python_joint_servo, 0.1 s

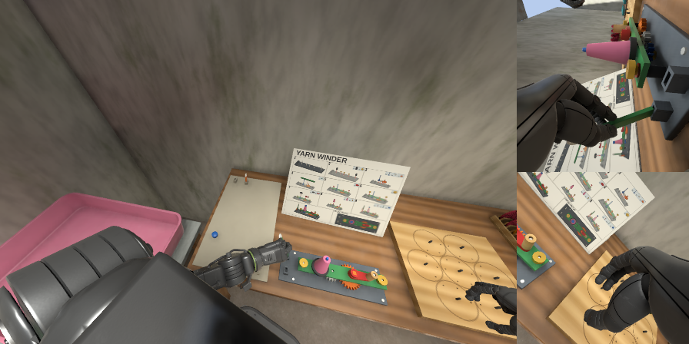R joints 25 100 -51 122 81 -27 4, 403 -371 213, 1 0 -100, 91 43 1, 33, tips 12 16 104, 20 62 105, 5 62 105, -9 34 55, -18 33 50. L joints -24 29 -30 119 -21 -9 -11, 368 77 87, 79 -3 -61, -29 86 -41, 2, tips 13 -31 105, 21 -45 106, 5 -46 105, -9 -36 47, -18 -35 42. Torso joints 807. Base. Camera 122 38 699, 61 34 -72, 49 -87 0
right.servo_j([0.443, 1.737, -0.892, 2.129, 1.407, -0.465, 0.078])
right.gripper.move(0.033)
right.move_thumb(0.012, 0.016, 0.104)
right.move_index(0.020, 0.062, 0.105)
right.move_middle(0.005, 0.062, 0.105)
right.move_ring(-0.009, 0.034, 0.055)
right.move_little(-0.018, 0.033, 0.050)
left.servo_j([-0.421, 0.509, -0.524, 2.079, -0.369, -0.149, -0.199])
left.gripper.move(0.002)
left.move_thumb(0.013, -0.031, 0.105)
left.move_index(0.021, -0.045, 0.106)
left.move_middle(0.005, -0.046, 0.105)
left.move_ring(-0.009, -0.036, 0.047)
left.move_little(-0.018, -0.035, 0.042)
torso.move(0.807)
base.move(0.000, 0.000, 0.000)

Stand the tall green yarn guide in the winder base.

right.servo_j([0.442, 1.735, -0.893, 2.128, 1.404, -0.464, 0.079])
right.gripper.move(0.034)
right.move_thumb(0.012, 0.017, 0.104)
left.servo_j([-0.402, 0.480, -0.581, 2.107, -0.476, -0.290, -0.239])
left.gripper.move(0.000)
left.move_thumb(0.015, -0.044, 0.101)
left.move_index(0.019, -0.038, 0.104)
left.move_middle(0.005, -0.042, 0.104)
left.move_ring(-0.009, -0.035, 0.047)
